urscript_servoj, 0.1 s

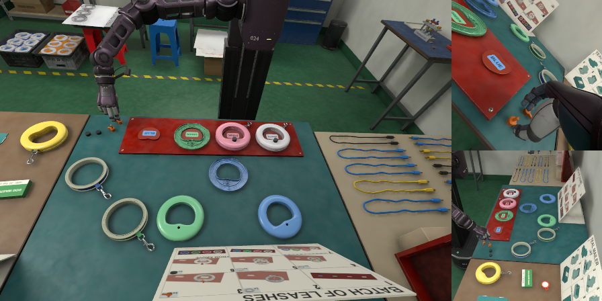R joints 59 86 -88 60 138 -39 -60, 402 -584 47, 0 0 -100, 99 14 0, 33, tips 12 17 104, 20 62 105, 5 62 105, -8 34 55, -18 33 50. Torso joints 648. Base. Camera 1063 -255 648, -63 11 -77, 6 99 10
servoj([1.0372, 1.5034, -1.5380, 1.0546, 2.4103, -0.6738, -1.0410])
rq_move(152)
set_thumb([0.012, 0.017, 0.104])
set_index([0.020, 0.062, 0.105])
set_middle([0.005, 0.062, 0.105])
set_ring([-0.008, 0.034, 0.055])
set_little([-0.018, 0.033, 0.050])
set_torso([0.648])
set_base([0.000, 0.000, 0.0000])

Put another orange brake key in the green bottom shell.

servoj([1.0129, 1.4914, -1.5424, 1.0389, 2.4463, -0.6630, -1.0720])
set_middle([0.005, 0.061, 0.105])
set_little([-0.017, 0.033, 0.050])
